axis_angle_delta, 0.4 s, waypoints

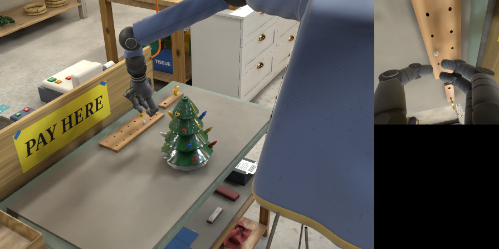R 896 -377 86, 6 -20 -98, 96 -27 11, 14, tips 0 -19 158, 15 18 160, -15 17 160. Base. Camera -152 899 1070, 46 -70 -54, -85 -53 -3

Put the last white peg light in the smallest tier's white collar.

position: 0.4 0.1 -5.4; rotation: -0.87 -0.31 0.38 1.4; gripper: 1.4; thumb: 0.0 0.1 0.0; index: 0.0 0.0 0.0; middle: 0.0 0.0 0.0
base: 0.0 0.0 0.1
